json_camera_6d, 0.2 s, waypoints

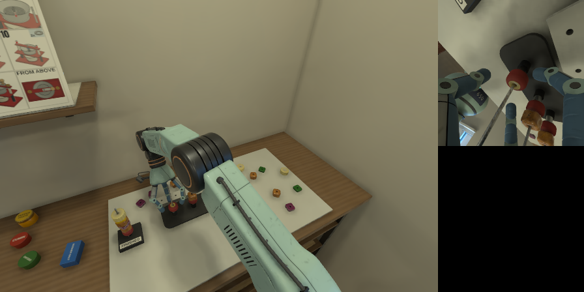R -182 213 706, 26 95 18, 58 -30 76, 68, tips 0 -41 147, 38 22 147, -36 21 147. Base. Camera 695, 0 -79 -61
{"arm": {"position": [-0.182, 0.213, 0.706], "rotation": [-0.776, 0.094, 0.624, 0.577, -0.296, 0.762], "gripper": 0.068, "thumb": [0.000, -0.041, 0.147], "index": [0.038, 0.022, 0.147], "middle": [-0.036, 0.021, 0.147]}, "base": [0.000, 0.000, 0.000]}

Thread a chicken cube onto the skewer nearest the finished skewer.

{"arm": {"position": [-0.181, 0.192, 0.688], "rotation": [-0.797, -0.009, 0.603, 0.566, -0.357, 0.743], "gripper": 0.066, "thumb": [0.000, -0.041, 0.147], "index": [0.035, 0.020, 0.147], "middle": [-0.035, 0.021, 0.147]}, "base": [0.000, 0.000, 0.000]}
